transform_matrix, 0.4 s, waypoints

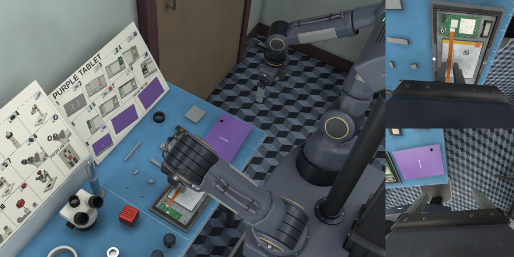R 322 -239 1013, 0 0 -100, 0 -100 0, 110. L 409 151 838, 0 0 -100, -100 1 0, 17. Base. Camera -15 768 2161, 31 -51 -80, -84 -55 2
right matrix: 1.000 -0.001 -0.001 0.322 -0.001 -1.000 0.000 -0.239 -0.001 0.000 -1.000 1.013; gripper: 0.110
left matrix: -0.007 -1.000 -0.005 0.409 -1.000 0.007 0.000 0.151 0.000 0.005 -1.000 0.838; gripper: 0.017
base: 0.000 0.000 0.000

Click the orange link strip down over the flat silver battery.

right matrix: 1.000 -0.001 -0.001 0.322 -0.001 -1.000 0.000 -0.239 -0.001 0.000 -1.000 1.012
left matrix: 0.002 -1.000 -0.004 0.410 -1.000 -0.002 -0.002 0.146 0.002 0.004 -1.000 0.837
